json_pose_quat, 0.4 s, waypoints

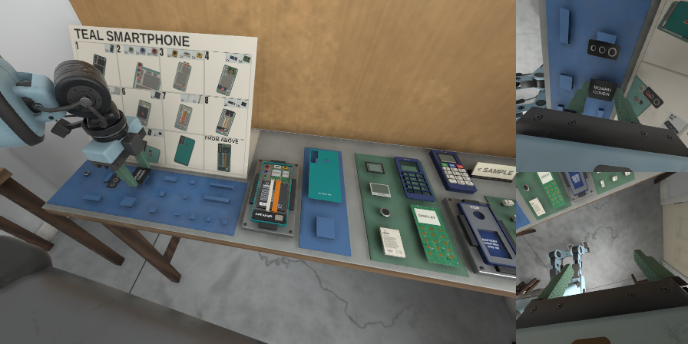R 286 -408 286, 0 0 -100, 0 -100 0, 110. L 449 381 28, 0 0 -100, 100 9 0, 46. Base. Head 16 50. Camera 215 21 416, 62 18 -77, 28 -96 0
{"right": {"position": [0.286, -0.408, 0.286], "rotation": [0.000, 1.000, 0.000, 0.000], "gripper": 0.110}, "left": {"position": [0.449, 0.381, 0.028], "rotation": [0.002, -0.675, -0.738, 0.000], "gripper": 0.046}, "base": [0.000, 0.000, 0.000], "head": [0.279, 0.872]}

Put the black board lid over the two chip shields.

{"left": {"position": [0.465, 0.296, 0.043], "rotation": [0.005, -0.808, -0.590, -0.002], "gripper": 0.044}}
